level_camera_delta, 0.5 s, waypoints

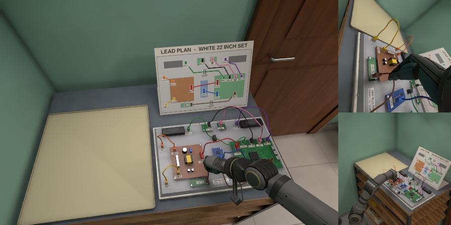R 140 679 246, -1 99 11, -79 -8 61, 0, tips 12 36 106, 14 43 105, 5 38 53. Base. Camera 1601, 0 81 59, 100 0 0

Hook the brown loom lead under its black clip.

R489509504503466495500t502512495i502489495m500500500 B500500500
